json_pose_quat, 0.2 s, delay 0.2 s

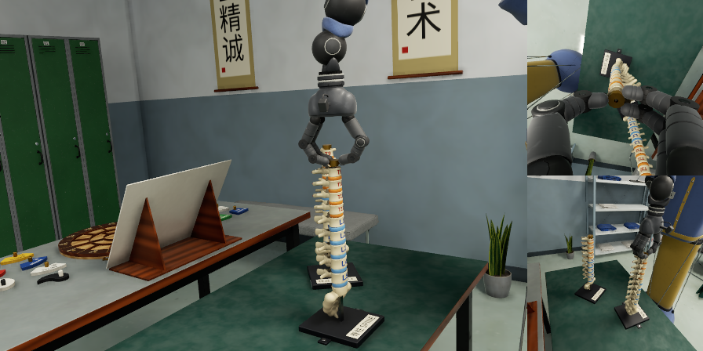R 591 155 409, 0 0 -100, 100 -6 0, 19, tips 0 -22 158, 15 19 160, -15 20 160. Base. Camera 304 1236 596, 39 -90 -18, -92 -38 -7
{"arm": {"position": [0.591, 0.155, 0.409], "rotation": [0.001, 0.727, 0.687, 0.000], "gripper": 0.019, "thumb": [0.000, -0.022, 0.158], "index": [0.015, 0.019, 0.160], "middle": [-0.015, 0.020, 0.160]}, "base": [0.000, 0.000, 0.000]}

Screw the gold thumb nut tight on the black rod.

{"arm": {"rotation": [-0.002, 0.805, 0.593, 0.000], "gripper": 0.017, "thumb": [0.000, -0.023, 0.158], "index": [0.015, 0.013, 0.160], "middle": [-0.015, 0.017, 0.160]}}
